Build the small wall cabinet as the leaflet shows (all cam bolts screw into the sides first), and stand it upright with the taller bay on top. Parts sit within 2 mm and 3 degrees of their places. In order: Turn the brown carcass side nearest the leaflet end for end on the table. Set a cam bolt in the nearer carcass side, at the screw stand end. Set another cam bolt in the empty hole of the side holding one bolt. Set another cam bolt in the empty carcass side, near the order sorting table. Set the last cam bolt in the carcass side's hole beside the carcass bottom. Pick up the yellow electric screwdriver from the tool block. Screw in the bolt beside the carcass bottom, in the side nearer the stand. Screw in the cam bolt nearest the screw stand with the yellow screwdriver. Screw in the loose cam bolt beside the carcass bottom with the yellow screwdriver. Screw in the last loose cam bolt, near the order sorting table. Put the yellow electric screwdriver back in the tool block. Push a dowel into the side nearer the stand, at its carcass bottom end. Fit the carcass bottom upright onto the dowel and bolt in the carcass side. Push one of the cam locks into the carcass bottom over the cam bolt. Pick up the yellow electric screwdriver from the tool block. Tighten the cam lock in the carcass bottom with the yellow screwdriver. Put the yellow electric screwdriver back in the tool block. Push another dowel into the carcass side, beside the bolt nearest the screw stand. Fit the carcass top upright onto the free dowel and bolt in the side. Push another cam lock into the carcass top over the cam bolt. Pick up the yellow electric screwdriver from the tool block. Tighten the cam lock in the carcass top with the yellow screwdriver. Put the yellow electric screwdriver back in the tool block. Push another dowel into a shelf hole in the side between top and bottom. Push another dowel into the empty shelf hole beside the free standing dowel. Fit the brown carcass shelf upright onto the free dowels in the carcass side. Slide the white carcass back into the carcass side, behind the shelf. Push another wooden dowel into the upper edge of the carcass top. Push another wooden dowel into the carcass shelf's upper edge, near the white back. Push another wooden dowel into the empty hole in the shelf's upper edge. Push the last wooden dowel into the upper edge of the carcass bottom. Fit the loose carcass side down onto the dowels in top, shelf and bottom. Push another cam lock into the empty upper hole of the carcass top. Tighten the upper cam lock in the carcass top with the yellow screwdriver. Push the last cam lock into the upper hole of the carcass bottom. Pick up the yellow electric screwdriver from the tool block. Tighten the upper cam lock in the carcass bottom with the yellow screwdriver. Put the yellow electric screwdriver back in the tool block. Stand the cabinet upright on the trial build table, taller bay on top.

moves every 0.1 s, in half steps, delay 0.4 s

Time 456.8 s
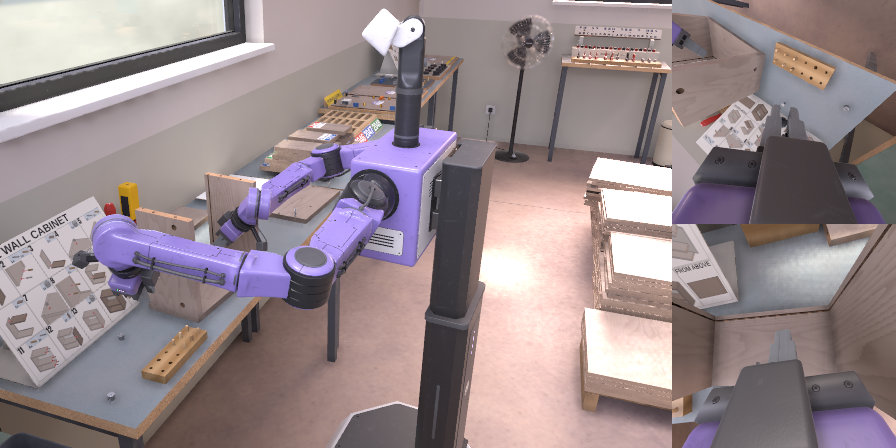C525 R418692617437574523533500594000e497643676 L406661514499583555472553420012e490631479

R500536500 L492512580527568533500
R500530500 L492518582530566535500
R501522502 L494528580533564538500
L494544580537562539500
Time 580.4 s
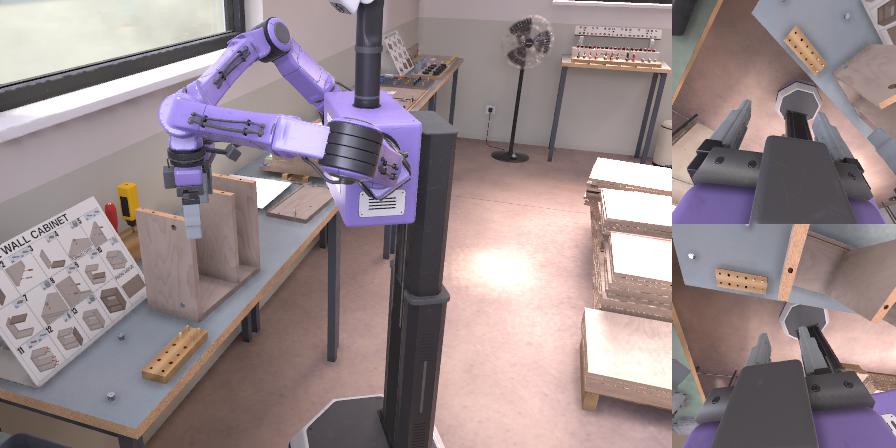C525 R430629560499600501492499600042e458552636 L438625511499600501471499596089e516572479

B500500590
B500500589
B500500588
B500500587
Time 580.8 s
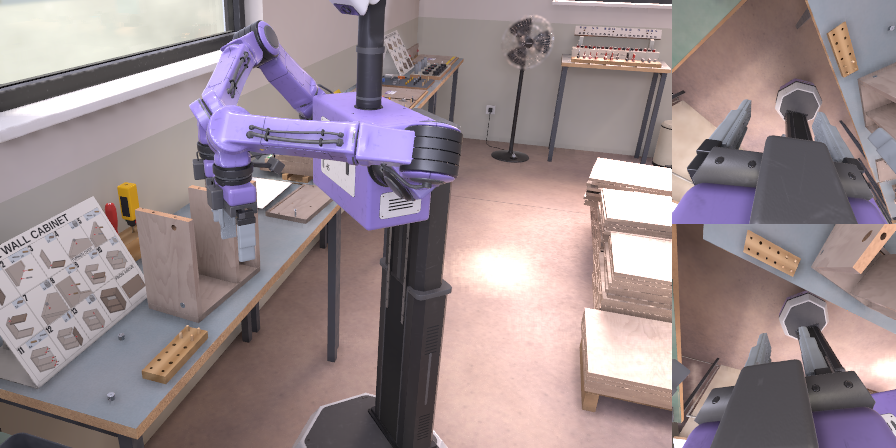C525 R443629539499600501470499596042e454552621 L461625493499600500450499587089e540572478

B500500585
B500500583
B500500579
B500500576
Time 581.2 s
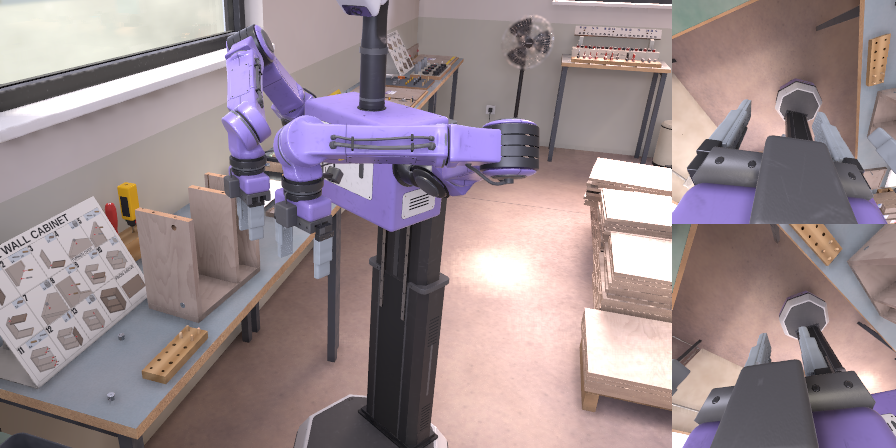C525 R463629518499600501447499585042e453552601 L492625478499600500430499571089e573572484

B500500571
B500500567
B500500562
R496500501 L498498501 B500500556
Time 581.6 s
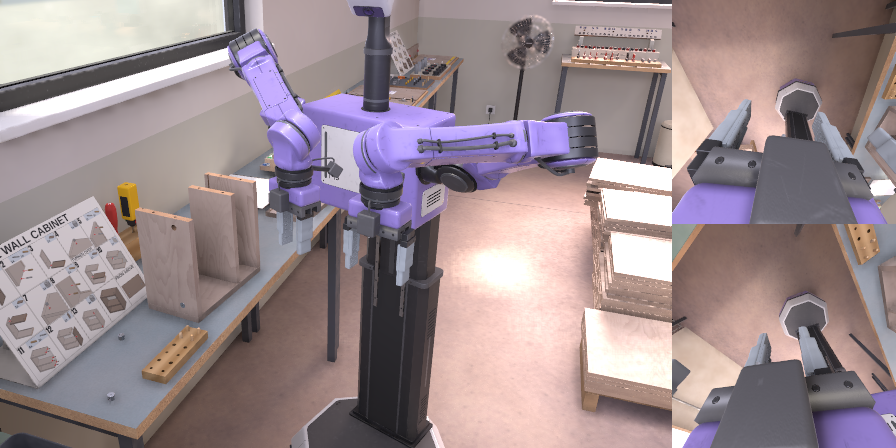C525 R486629504499600500429499570042e457552582 L524625472499600500415499553089e601572497

B500500550
B500500544
L496500501 B500500538
B500500530
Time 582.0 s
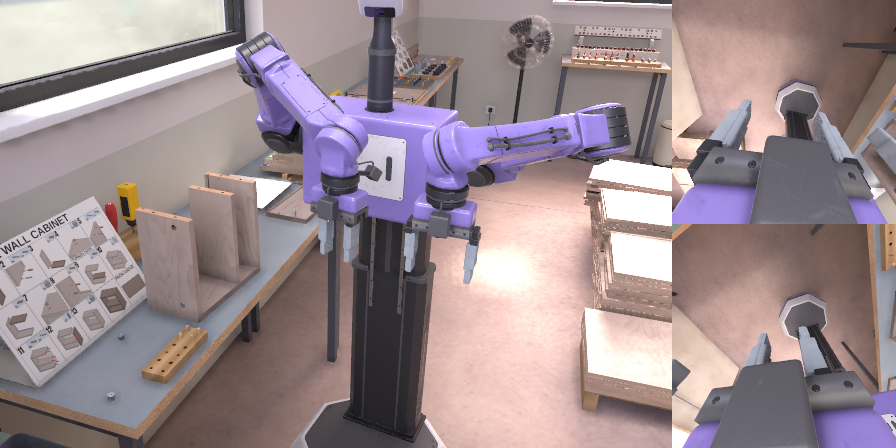C525 R506629497499600500417499556042e463552567 L549625473499600500407499536089e621572512

B500500523
B500500516
R496500501499502498500 L496500499 B500500510
B498500503
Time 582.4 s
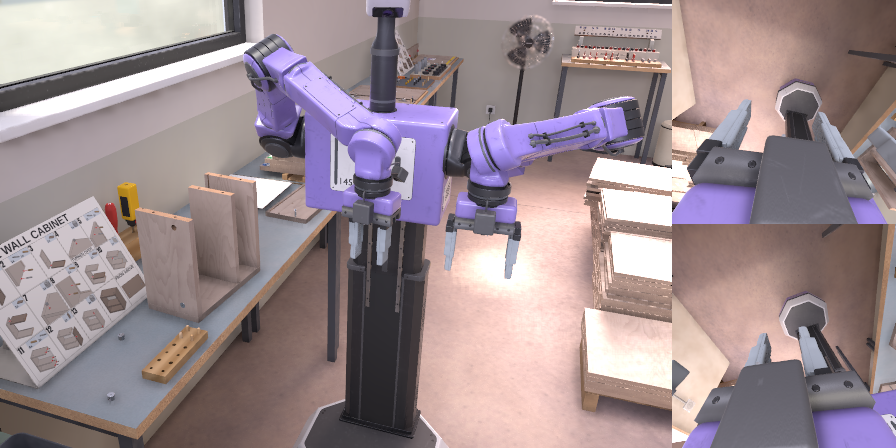C525 R520629494499600500410499544042e470552557 L566625476499600500403499524089e634572526

B493500500
R499500503500500500500 B484500499
B475500500
B465500500
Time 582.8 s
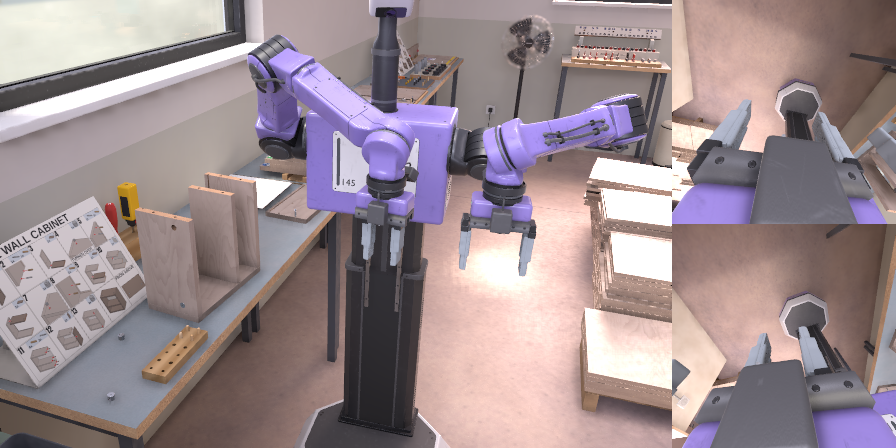C525 R524629494499600500409499542042e471552555 L570625477499600500402499520089e637572529

B457500500
R502496506 B450500500
B444500500
L501498502 B438500501
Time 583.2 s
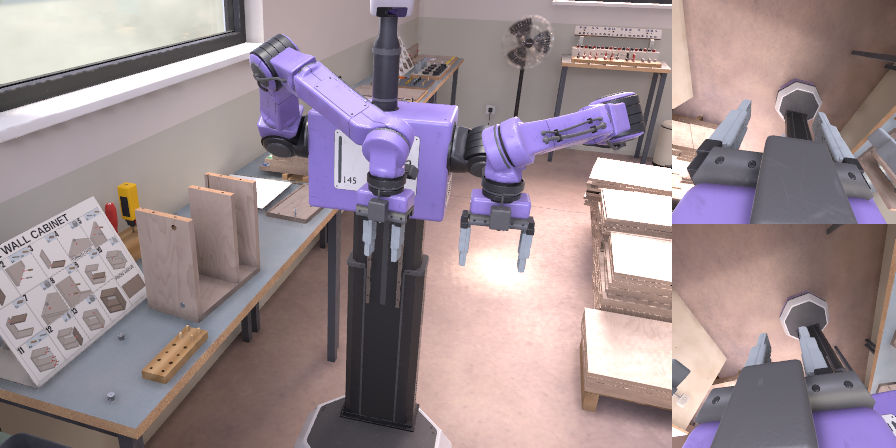C525 R525630500500600500409500542042e472552561 L572625484499600500402499520089e638572535

B433500501
B429500501
B427500500
B426500500
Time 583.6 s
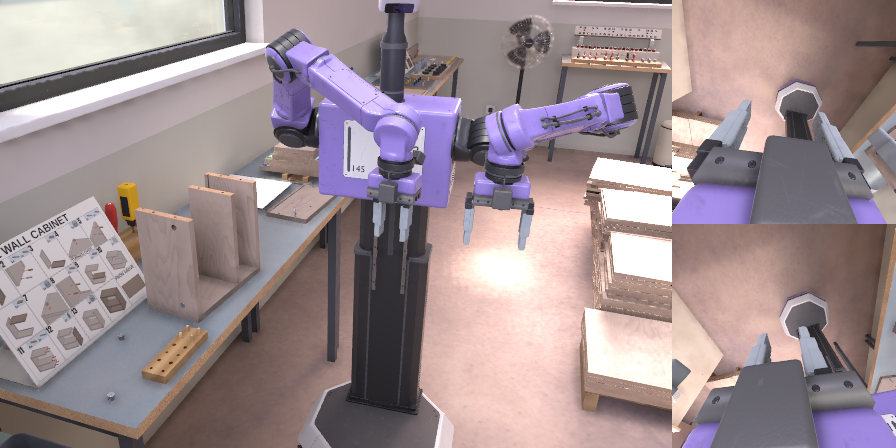C525 R531629521500600500409500542042e478552580 L578625505499600500402499520089e643572554

B427500500
B429500501
B431500501
B435500501
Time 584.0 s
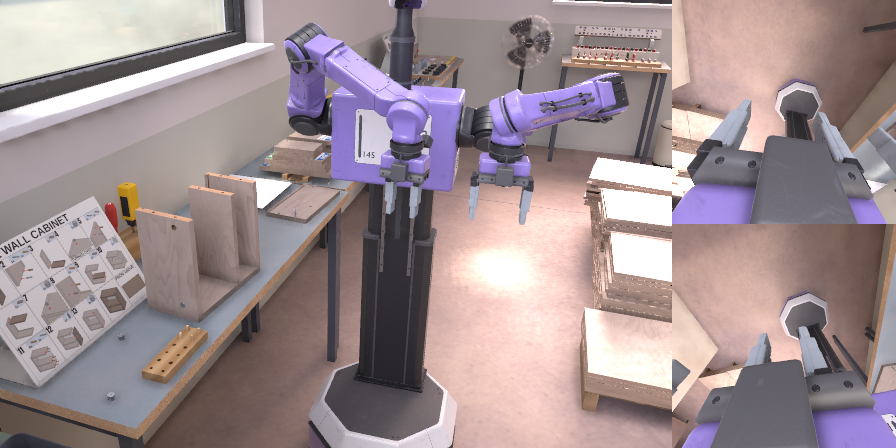C525 R540629550499600500409500542042e486552608 L586624534499600500402499520089e651572582

B440500500
B446500500
B452500500
B460500500
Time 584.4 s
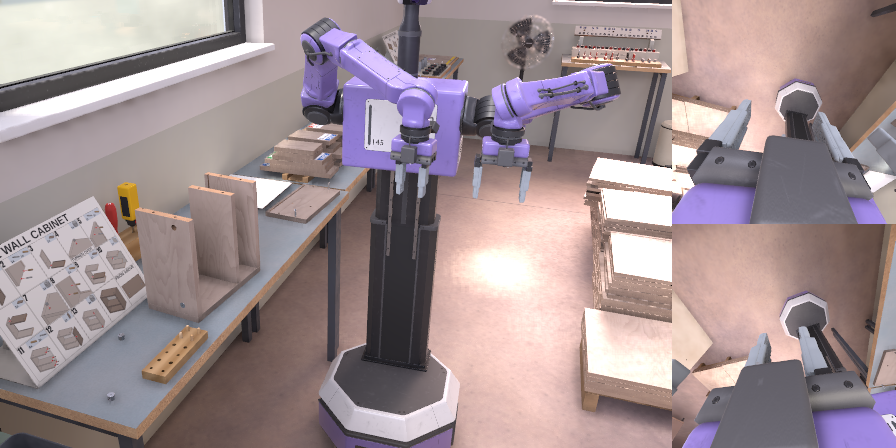C525 R547629578499600500409500542042e494552636 L594625562499600500402499520089e659572611

B469500500
B478500500
B487500501
B495500499
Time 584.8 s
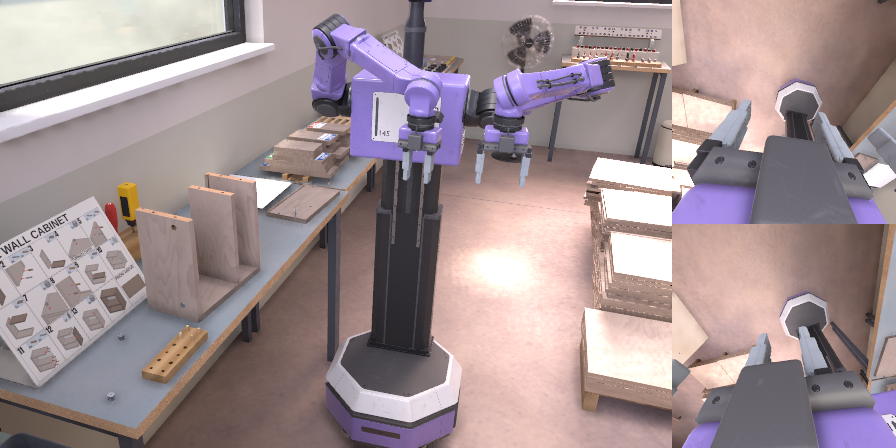C525 R554629602499600499409500542042e501552662 L601624585499600499402499520089e667572637

B500500495
B501500488
B500500481
B500500473
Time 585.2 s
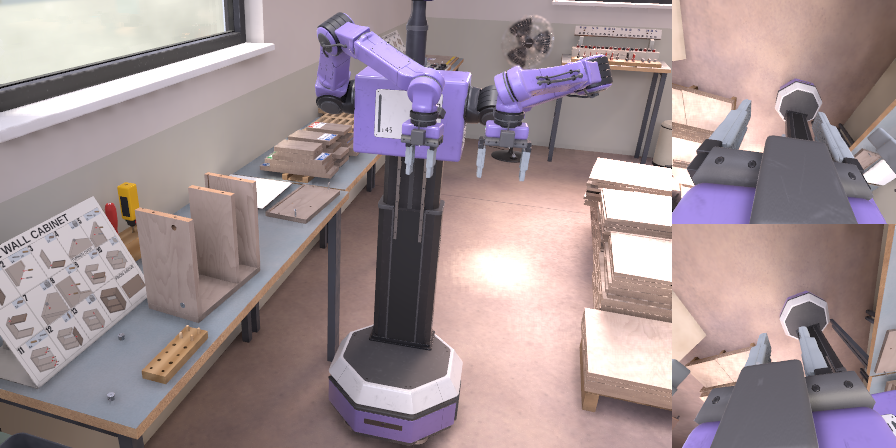C525 R556629608499600499409500542042e503552668 L602624591499600499402499520089e668572643

R497498505 L497498503 B500500466
B500500460
B500500454
L497500499 B500500448
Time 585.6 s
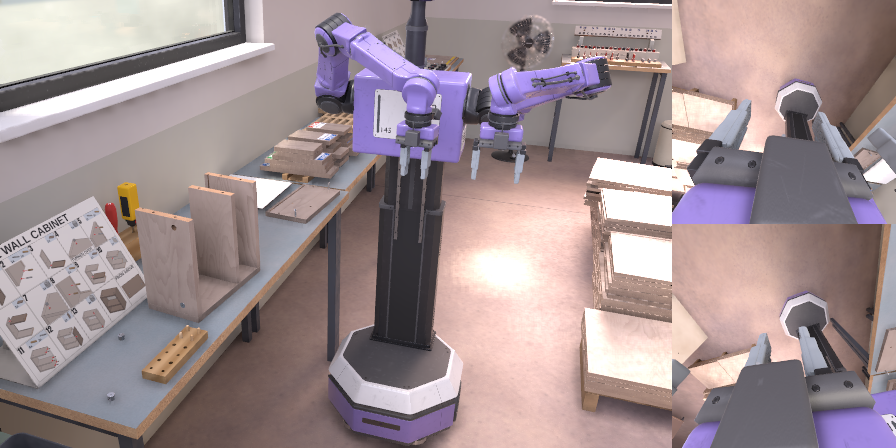C525 R550629607499600500411500546042e500552671 L596625589499600500403499525089e664572638

B500500442
B500500437
L497498503 B500500432
R496500501 B500500427
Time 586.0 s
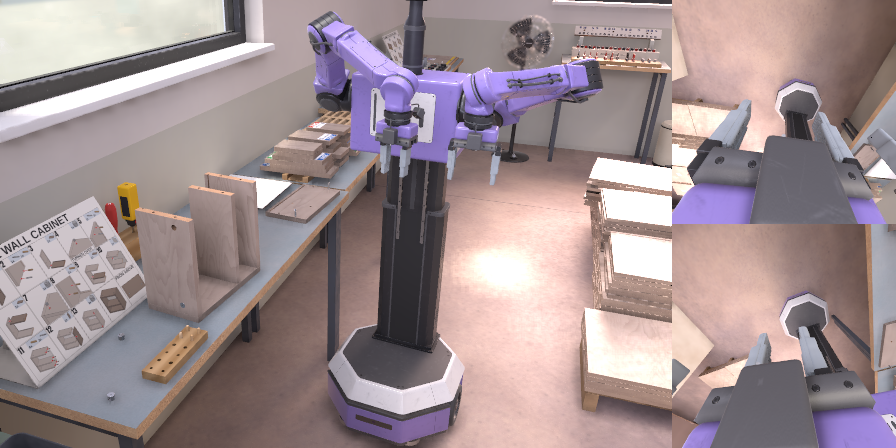C525 R538629610499600500417500555042e496551677 L581625586499600500406499535089e656572629

B500500423
B500500420
B500500417
B500500415
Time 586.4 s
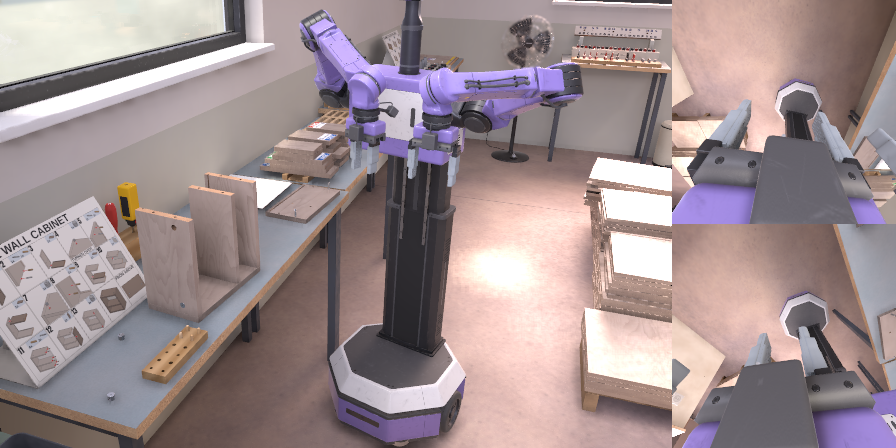C525 R518629617499600500428500570042e490551690 L556625585499600500414499552089e639572614

B500500413
B500500412
B500500411
B500500410
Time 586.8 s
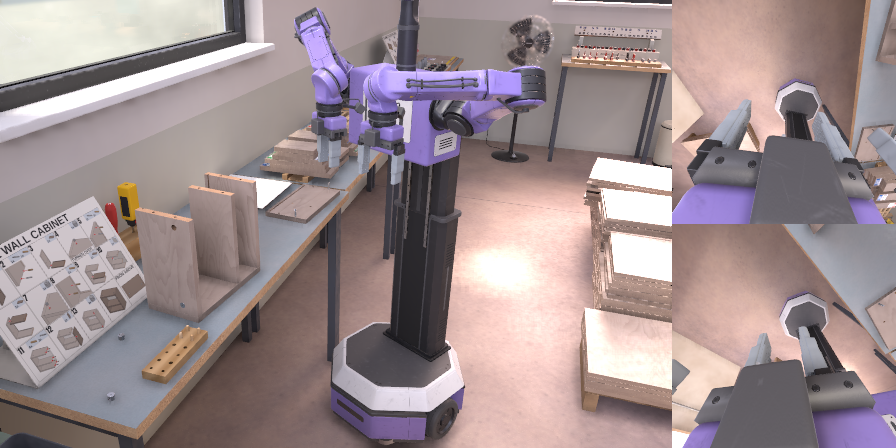C525 R495629630499600500446500584042e485552708 L525625591499600500429499570089e613572600

B500500411
B500500412
B500500414
B500500416
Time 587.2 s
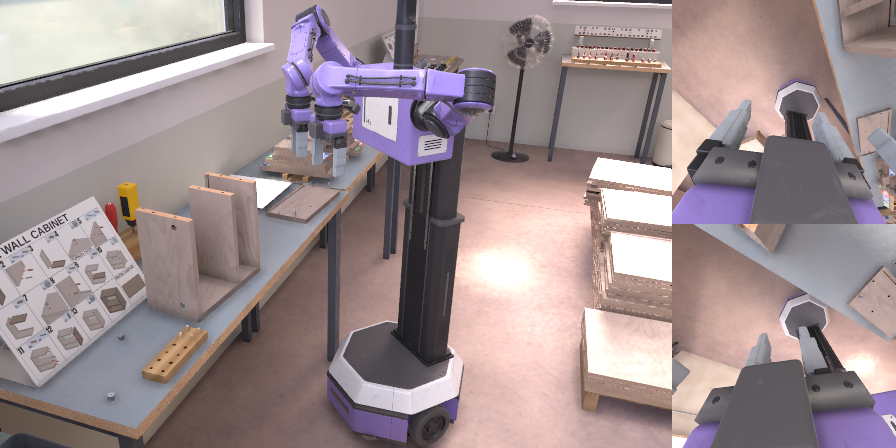C525 R475629651499600500469500595042e484552728 L494625605499600500449499586089e581572592

B500500420
B500500423
B500500427
B500500431
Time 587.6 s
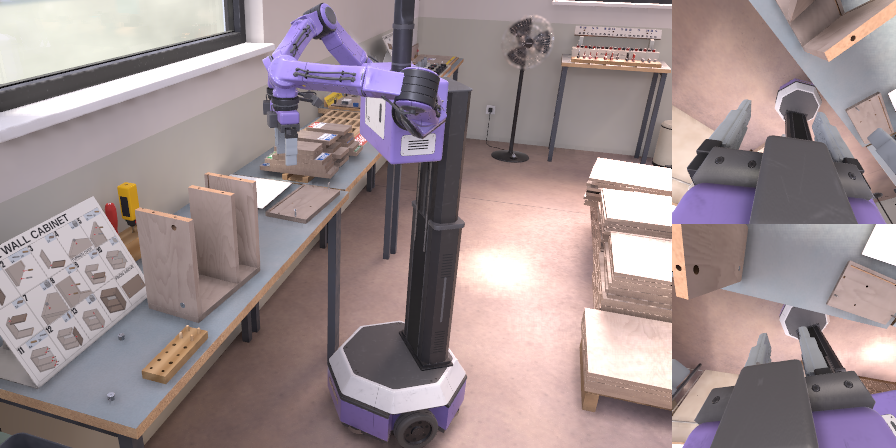C525 R460629675500600500494500600042e489552748 L467625626500600501472499596089e549572592

R502500499 B500500437
B500500442
B500500447
B500500453
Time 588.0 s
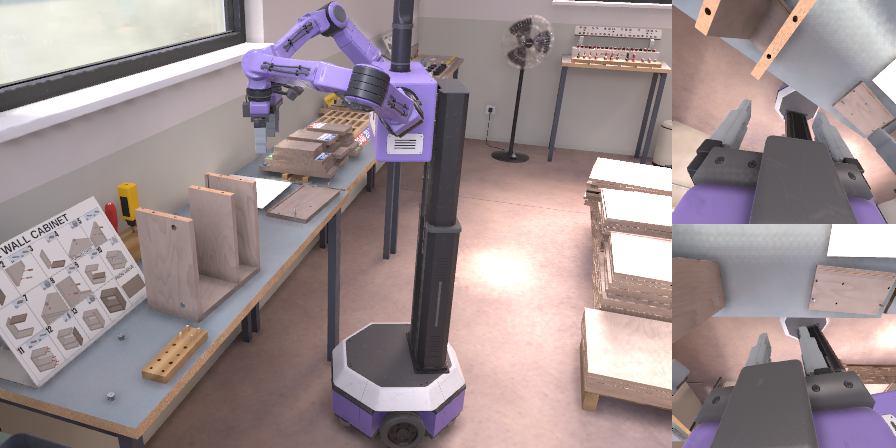C525 R453629699500600500516500599042e497551765 L449625650500600501493499600089e520572599

L501500497 B500500460
B500500466
R501498497 B500500473
B500500480
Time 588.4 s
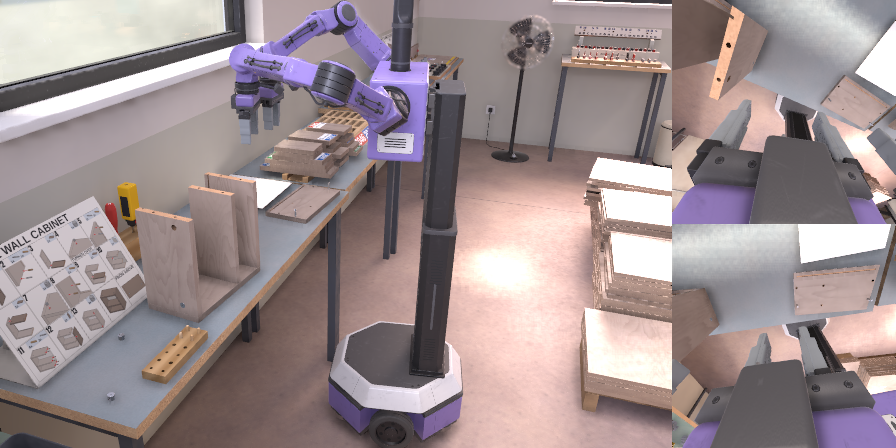C525 R451629718500600500532500595042e506551775 L440625670500600501510499600089e500572608

B500500488
R499500498 L501500497 B500500494
hold
hold
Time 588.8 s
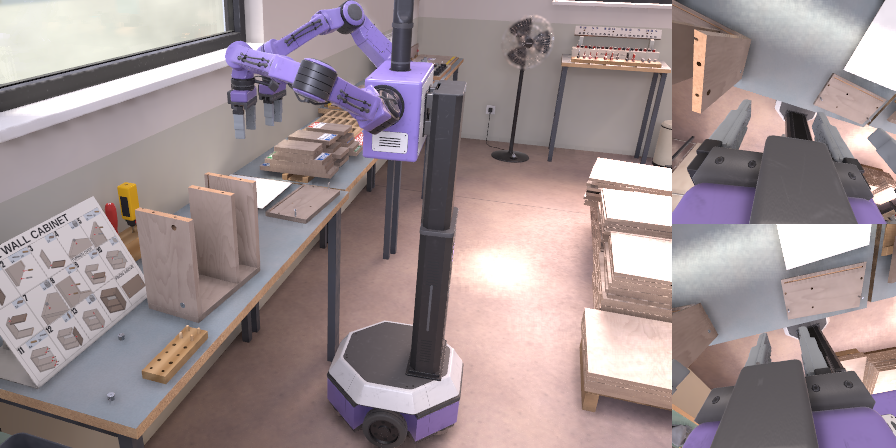C525 R452629728500600500541500591042e512551781 L436625681500600501519499598089e489572615

hold
hold
hold
R491522526499500504540 L491524526503500503505
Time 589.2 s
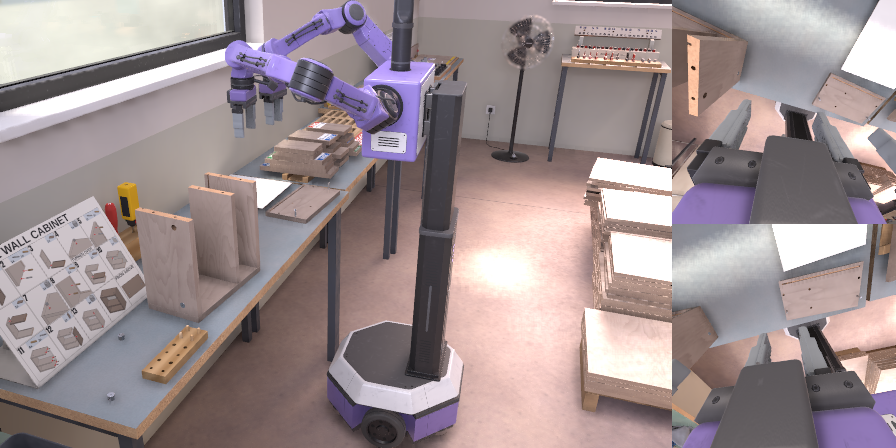C525 R452629730500600501542500591042e513552782 L435625683500600501521499598089e487572617

R482546550499500509540 L483548552506502506500
R471574580498498515540 L471578582510502512500
R464588599499498517519 L465594601511504513500
R462596611500498519500e491516559 L462604613513504515500
R462600613500498521500e489522558 L463608615514504517500
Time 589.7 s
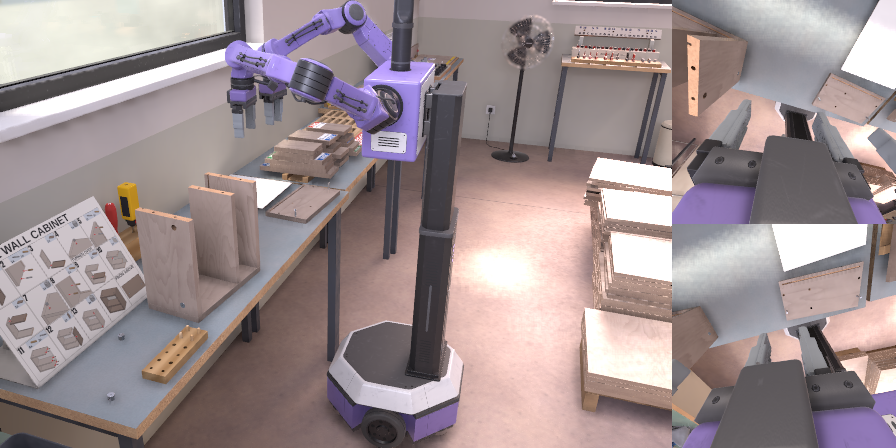C525 R452630730499600500542500591044e513552782 L435625684499600501520499598093e487572617

R462600611498498521500 L463608615516502516500
R461600609498498521500 L463608615516502518500
R462598611498498521500 L463608615516504518500
R460600613500498521500 L463608616516504518500
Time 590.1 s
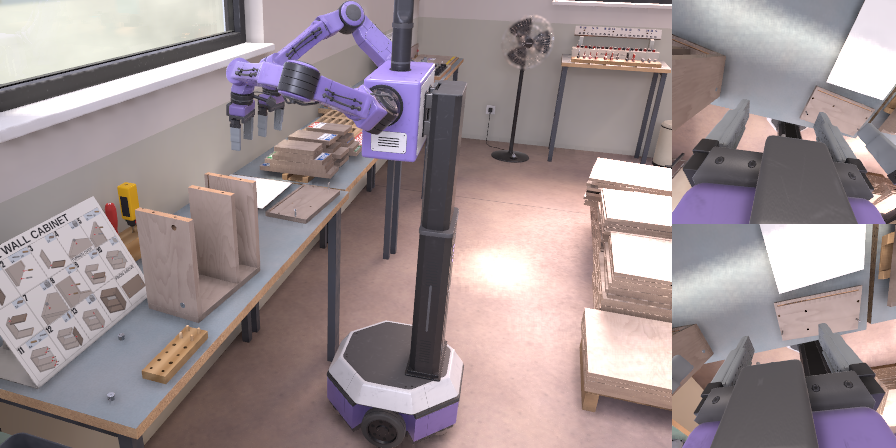C525 R446644746490599500541504591094e512553791 L429640699493600506522496597094e478575625

R460600613500498521500e479546538 L461608617516504516500
R460600611500498521500e476554537 L461608617516504516500
R462600611498498521500e475560535 L463608615516504516500
R462598611498498521500e474564531 L463606615516504518500
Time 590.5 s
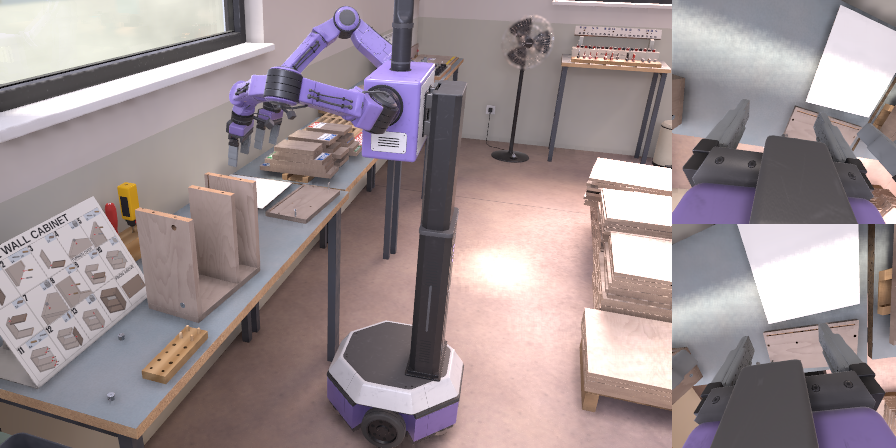C525 R439662765477597498539511591094e510559800 L422659719483598514525490596094e467581639

R463594608498500521500e475568527 L465602609514504517500
R463586602500500521500e479570526 L467594603514504517500
R470572583501500516500e483564520 L473578586511502513500
R477552562500500513500 L479558565510502512500
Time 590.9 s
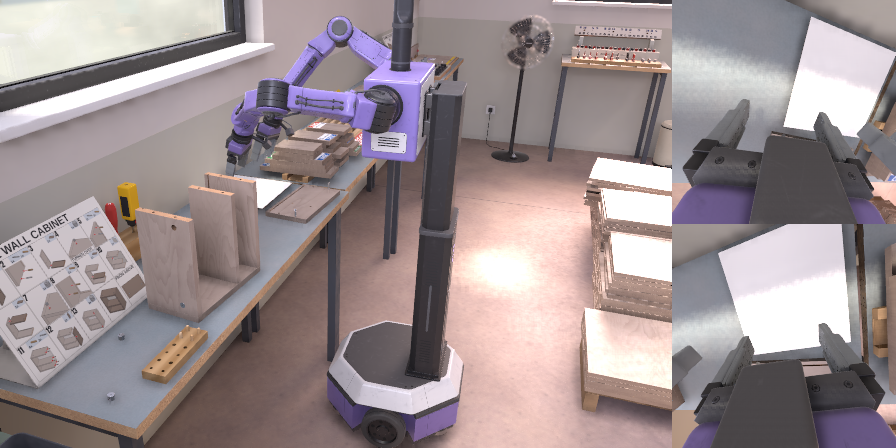C525 R432680784466594497536516592094e505568807 L416678739475594523528484595094e460593655

R486528536500500508500 L489532537
R493512517 L495514516
L499502503
hold
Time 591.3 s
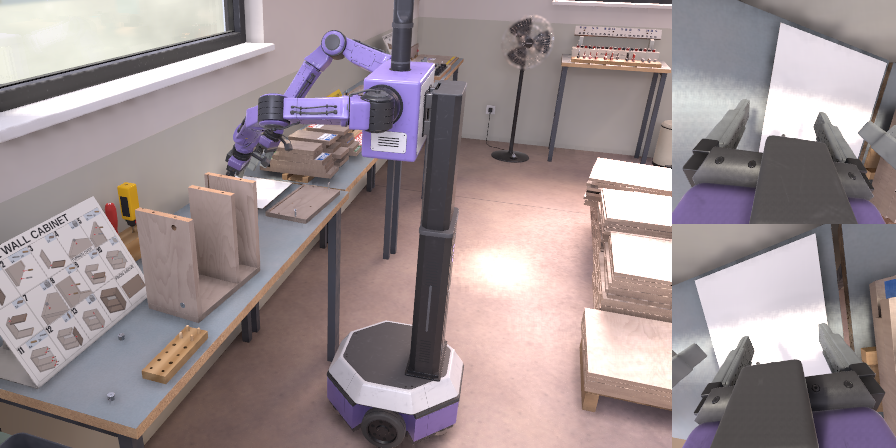C525 R426695802456589496533520592094e502580813 L410695756468590530531480593094e459607672

hold
hold
hold
L500500500
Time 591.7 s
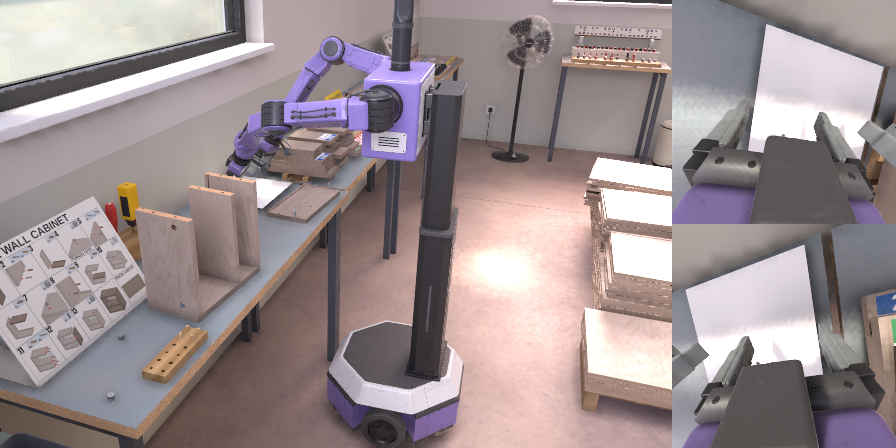C525 R424699806452588496532522592094e501584814 L408699761465588533532479592094e460611677

L498500501
hold
hold
hold
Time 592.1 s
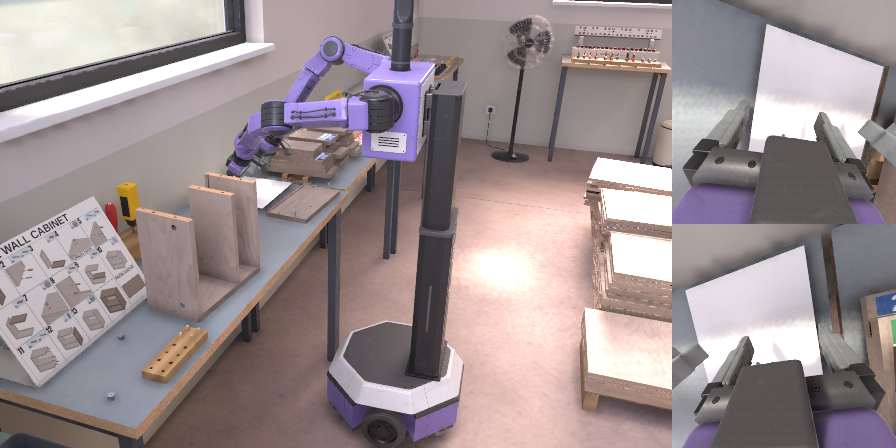C525 R424699807452588496532521592094e501584814 L408699761465588533533479592094e460611677

R500518500 L503520503
R503538501 L506538505
R503548501 L506548505
R501542502 L503542503
R499534503 L502536499
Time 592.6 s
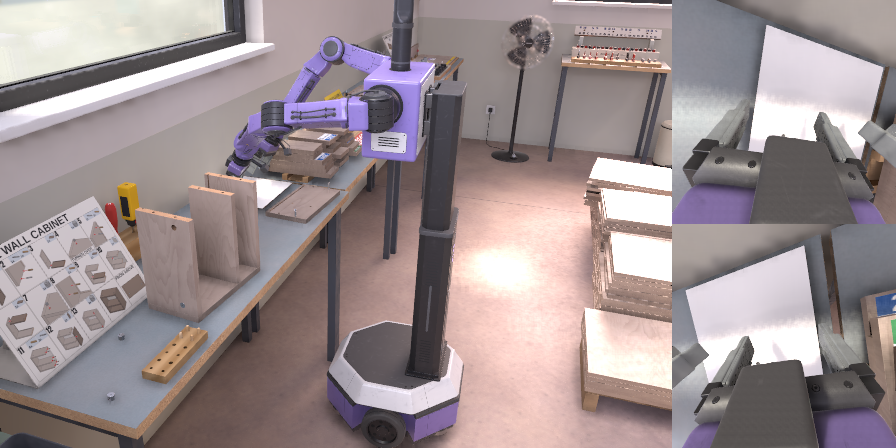C525 R424699807452588496532521592094e501584814 L408699761465588533533479592094e460611677

R502528499 L503530501
R500520494 L502520506
R496510489 L504512511
R493504485 L505504515
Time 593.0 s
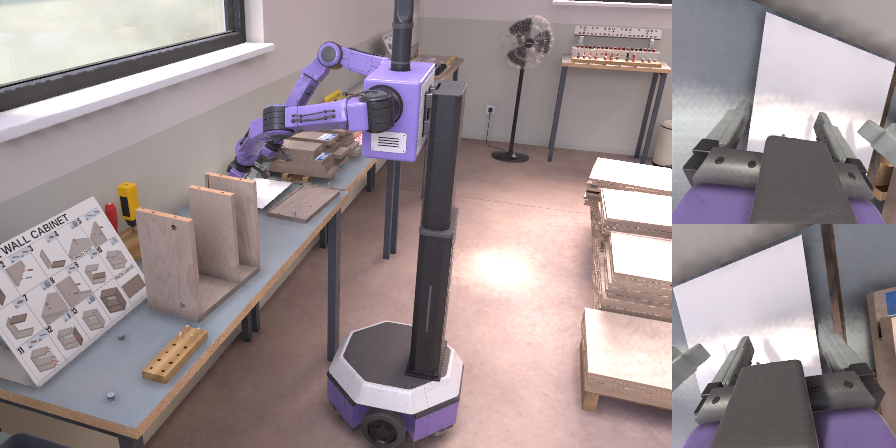C525 R424706807452588496532521592094e499589812 L408706762465588533532479592094e461616679

R493502483 L507500517
L507500517
hold
hold
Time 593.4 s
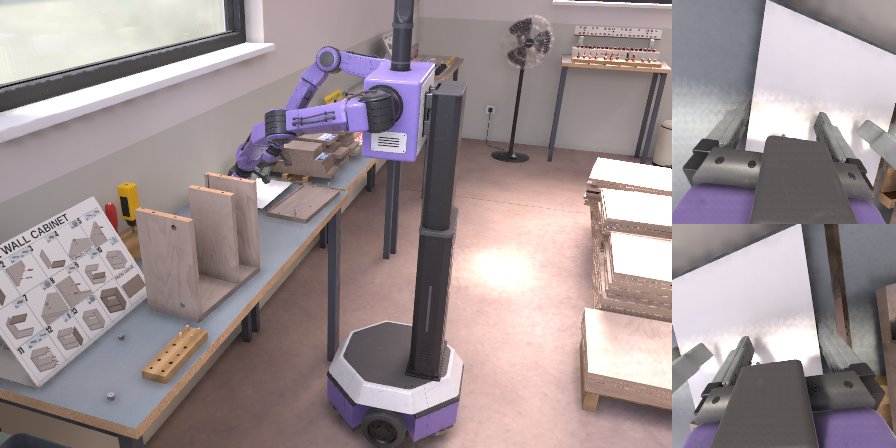C525 R424710806452588496532522592094e497592809 L409710763465588533533479592094e462619681

hold
R494494481 L510494520
R493490477 L511488522
R493480477 L511480522
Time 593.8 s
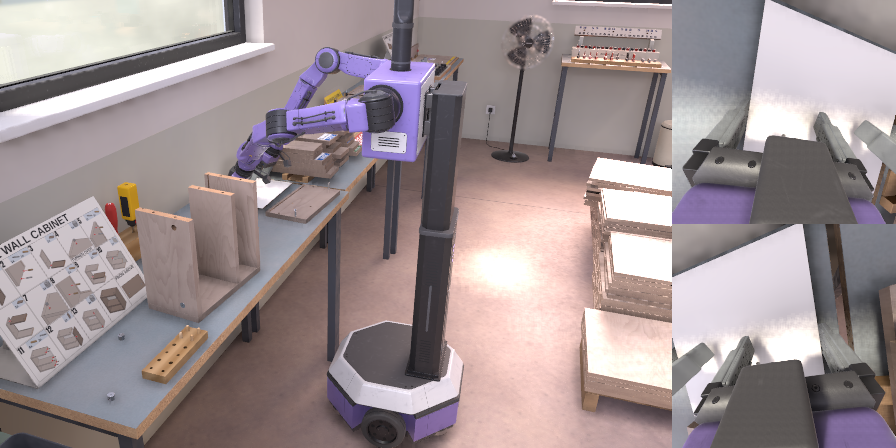C525 R424710806453588498533519592094e496592807 L409710763464588531532481593094e462619683

R494474475 L513474521
L513478521
R495486477
hold
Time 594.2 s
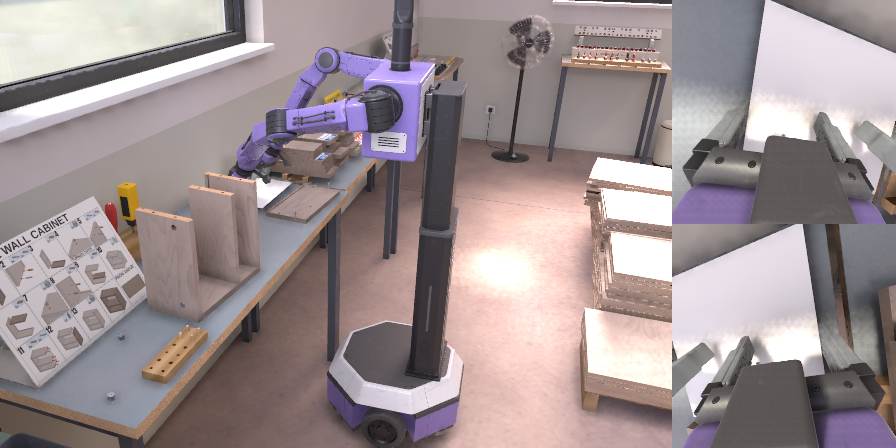C525 R424710806453588499533519592094e496592807 L409710763464588530532481593094e462618683

R493496477
hold
hold
hold
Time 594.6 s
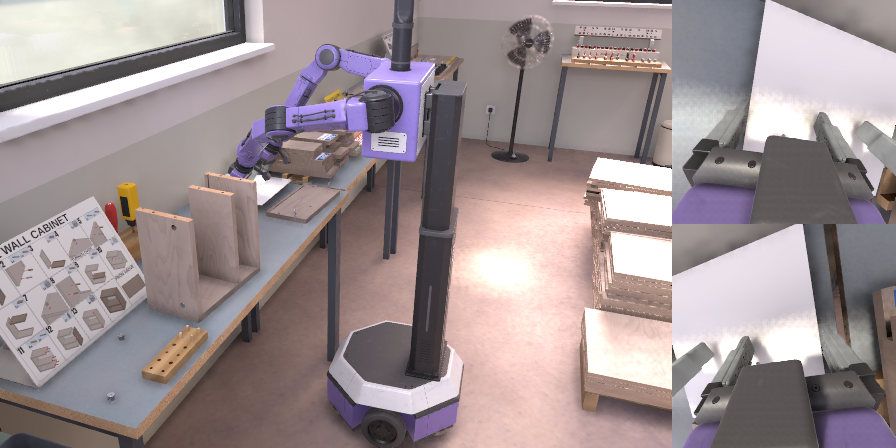C525 R424707806453589500533518593094e497589807 L409707763464588530532482593094e462616683

hold
hold
Re498502494
hold
hold
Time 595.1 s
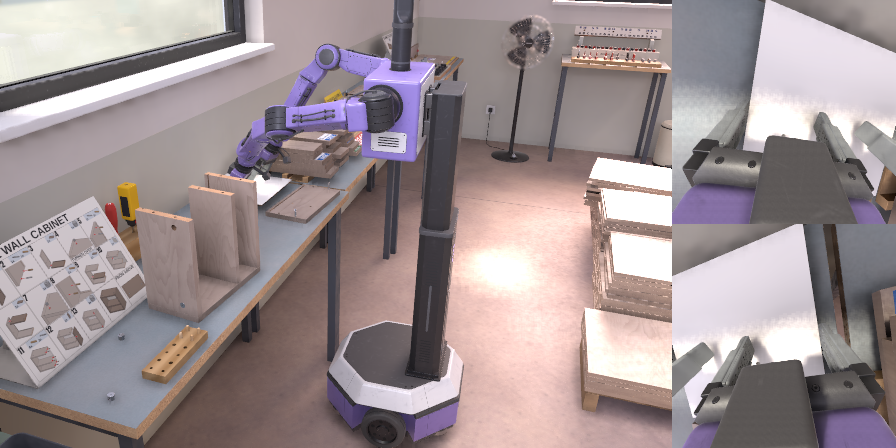C525 R424707806454589500533518593094e497589807 L408707763464588530532482593094e462616683

hold
hold
Re500502500
Re499502498
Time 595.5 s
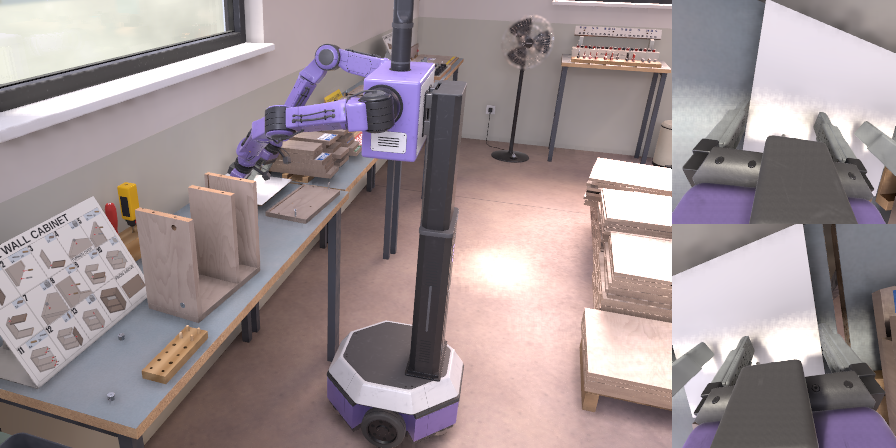C525 R424707806454589500533518592094e497589805 L408707763464588529532482593094e462616683

Re499502498
Re502502506
Re499502496
Re498502494
Re498502494
Re502504506
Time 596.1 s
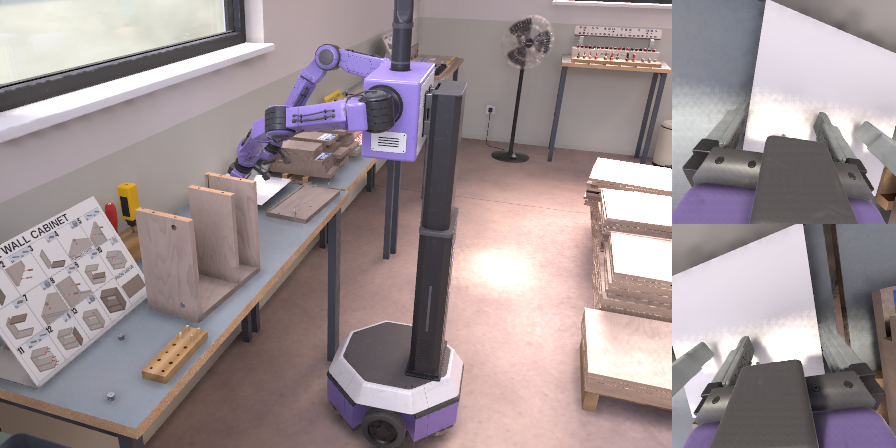C525 R424707806454589500533518593094e496589805 L408707763464588529532482593094e462616683

Re498502494
Re498502492
R493494477e497498490 L514492523
R493486479e498488488 L514482523
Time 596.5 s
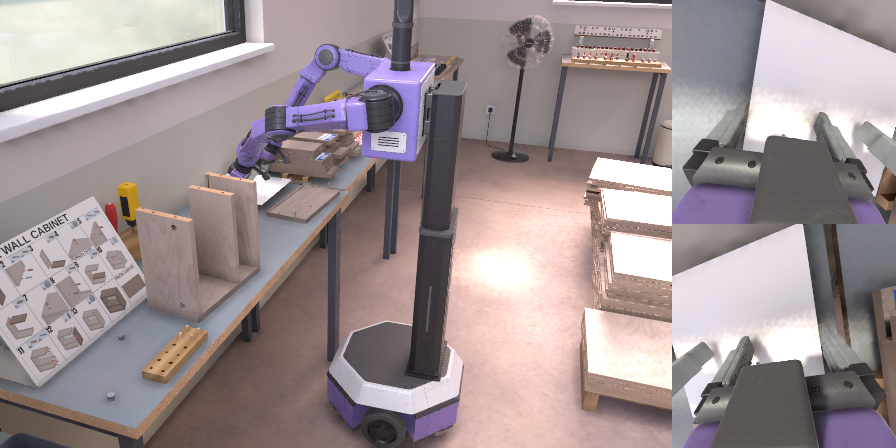C525 R424707806454589500533518592094e496588805 L408707763464588529532482593094e462616683

R493472477e500480485 L514470523
R493452477e505462484 L515452520
R497436470 L517442514
R501430456 L523440499
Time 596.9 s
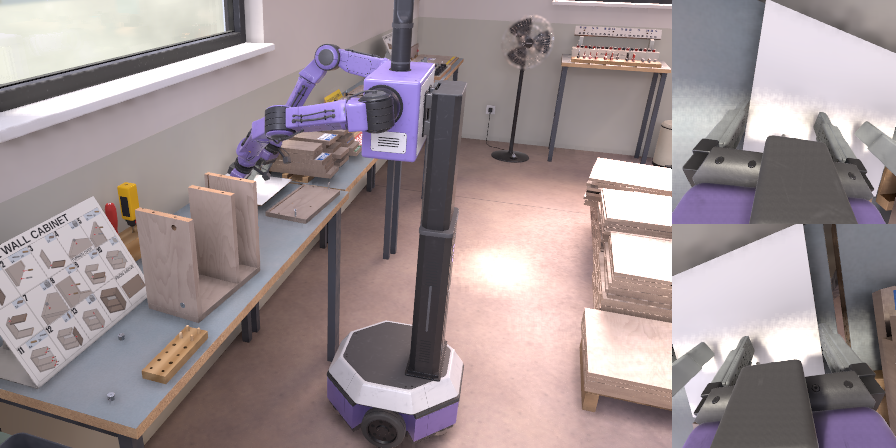C525 R424707806454589499534518592094e496588804 L408707763464588529532482593094e461616682

R508442439 L529450485
R516466424 L537466470
R520482416 L538478461
R520492412 L539488458
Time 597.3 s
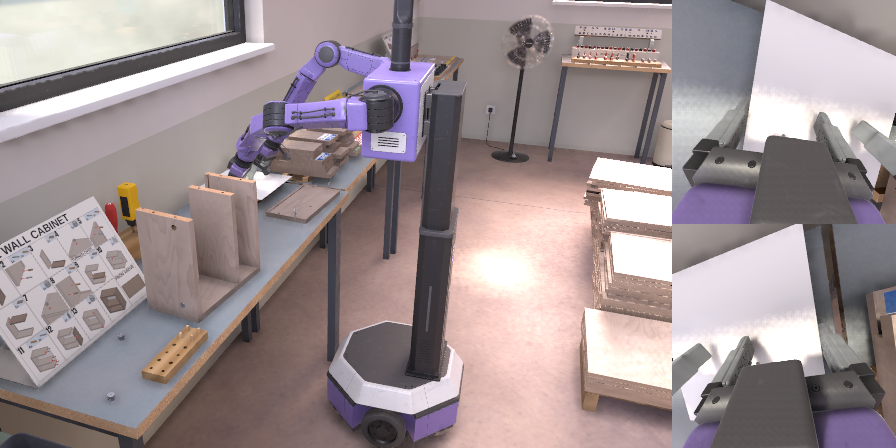C525 R424700805453588500534518592094e497580800 L409700763464588530532482593094e460610679

R520494412 L539492458e497490436
R519496414 L538494461
R518496417 L537496463508502498500
R517498421 L534496468
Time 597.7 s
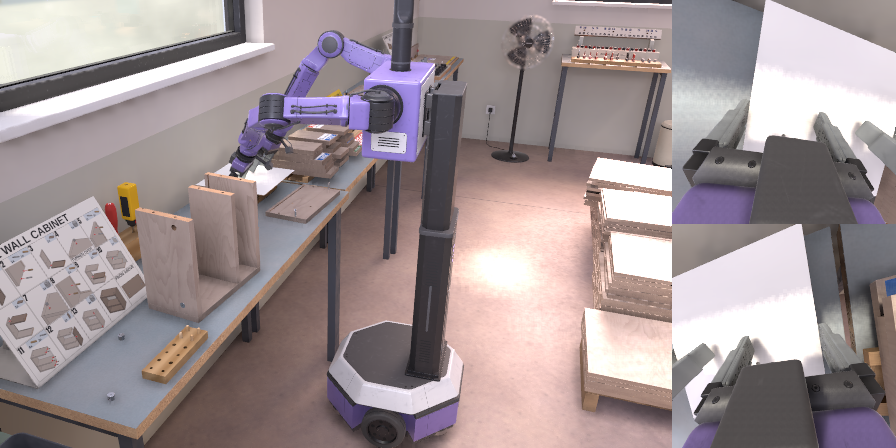C525 R428694796453588500534518592094e499575796 L413695754464588530532482593094e458603668

R514498426 L533496473
R514498433e501502510 L531494480
R511496436e500502508 L528494483
R512498438e500502508 L529496485
